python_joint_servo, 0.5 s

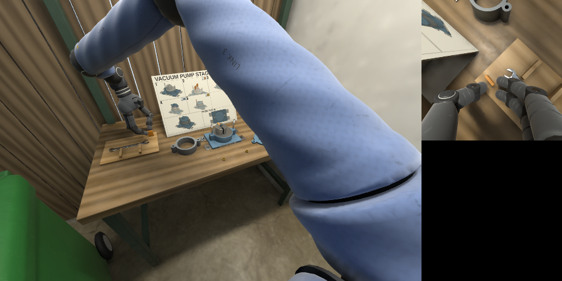R joints 123 -16 -133 68 -72 53 22, 802 162 50, -12 -24 -96, -76 65 -6, 17, tips 0 -21 176, 15 19 178, -15 19 178. Torso joints 496. Base. Head -13 39. Camera 140 -19 473, 76 -17 -63, -22 -98 0
arm.servo_j([2.155, -0.273, -2.326, 1.193, -1.263, 0.917, 0.392])
arm.gripper.move(0.017)
arm.move_thumb(0.000, -0.021, 0.176)
arm.move_index(0.015, 0.019, 0.178)
arm.move_middle(-0.015, 0.019, 0.178)
torso.move(0.496)
base.move(0.000, 0.000, 0.000)
head.move(-0.223, 0.680)

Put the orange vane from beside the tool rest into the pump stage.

arm.servo_j([2.145, -0.269, -2.323, 1.197, -1.258, 0.904, 0.401])
